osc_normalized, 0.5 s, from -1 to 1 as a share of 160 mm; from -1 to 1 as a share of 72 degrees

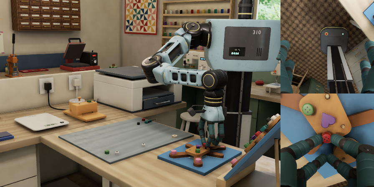R 481 -200 56, 0 0 -100, -95 -32 0, 10, tips 18 -14 130, 19 12 130, -19 5 130, -19 -7 130. L 396 113 349, 0 0 -100, 0 -100 0, 112, tips 19 66 131, 19 -66 131, -19 -66 131, -19 66 131. Base. Camera 1587 -415 455, -98 -3 -21, -3 100 2

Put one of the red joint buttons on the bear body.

[-0.002, 0.001, -0.047, 0.000, 0.000, 0.000, 1.00, 0.000, 0.000, 0.000, 0.000, 0.000, 0.000, 0.000, 0.000, 0.000, 0.000, 0.000, 0.000, 0.000, 0.000, 0.000, 0.000, 0.000, 0.000, -1.00, 0.000, 0.000, 0.000, 0.000, 0.000, 0.000, 0.000, 0.000, 0.000, 0.000, 0.000, 0.000, 0.000, 0.000, 0.000]
